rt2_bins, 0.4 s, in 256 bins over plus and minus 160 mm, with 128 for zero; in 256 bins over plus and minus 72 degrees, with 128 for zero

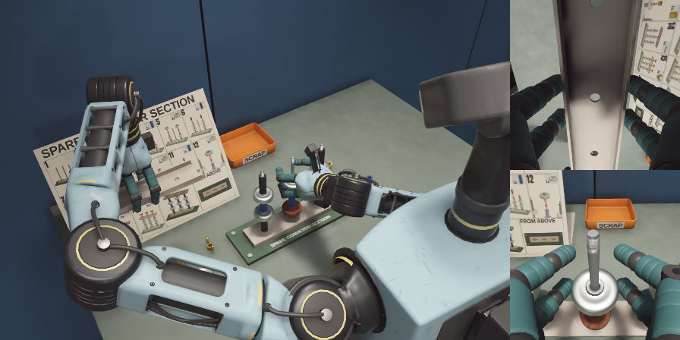R 499 23 166, 90 8 -44, 9 -100 0, 33, tips 19 -25 131, 19 25 131, -19 29 132, -19 -29 132. L 495 364 276, 0 0 -100, 100 9 0, 50, tips 18 33 131, 19 -33 131, -19 -33 131, -19 33 131. Base. Camera -214 439 941, 67 -30 -68, -44 -90 -4

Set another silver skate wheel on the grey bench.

0 128 128 179 128 128 128 179 128 128 128 128 128 128 128 125 127 128 130 127 128 128 128 128 128 128 175 128 128 128 128 128 128 128 128 128 128 128 128 128 128 128
